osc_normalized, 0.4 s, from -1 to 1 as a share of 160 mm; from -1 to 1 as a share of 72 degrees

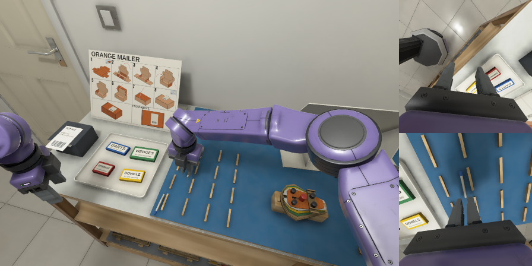R 499 71 59, 1 0 -100, -26 -96 0, 13. L 358 399 146, 0 0 -100, 93 37 0, 50. Base. Camera 130 5 623, 69 4 -72, 6 -100 0

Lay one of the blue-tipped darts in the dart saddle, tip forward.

[0.019, -0.005, -0.174, 0.000, -0.007, 0.000, 0.72, 0.000, 0.000, 0.000, 0.000, 0.000, 0.000, -0.06, 0.000, 0.000, 0.000]
